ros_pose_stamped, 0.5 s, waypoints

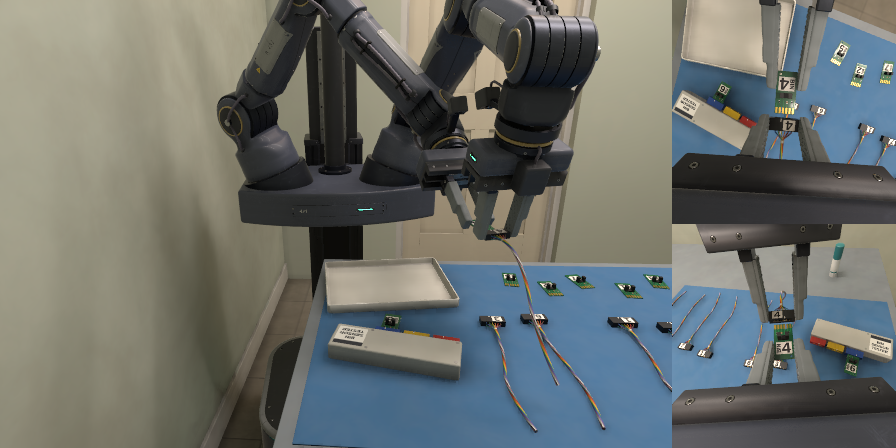R 526 188 155, 82 11 -56, 13 -99 0, 23. L 583 197 162, -28 -4 -96, -13 99 0, 34. Camera 1121 -28 374, -94 2 -35, 3 100 -3
right_pose: {position: {x: 0.5260, y: 0.1885, z: 0.1555}, orientation: {x: -0.882, y: -0.058, z: -0.466, w: 0.032}}
right_gripper: {position: 0.0229}
left_pose: {position: {x: 0.5831, y: 0.1965, z: 0.1620}, orientation: {x: 0.064, y: -0.988, z: 0.010, w: 0.143}}
left_gripper: {position: 0.0344}

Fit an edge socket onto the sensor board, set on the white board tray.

right_pose: {position: {x: 0.5332, y: 0.1896, z: 0.1580}, orientation: {x: -0.884, y: -0.054, z: -0.464, w: 0.028}}
right_gripper: {position: 0.0004}
left_pose: {position: {x: 0.5838, y: 0.1968, z: 0.1615}, orientation: {x: 0.061, y: -0.988, z: 0.009, w: 0.144}}
left_gripper: {position: 0.0001}
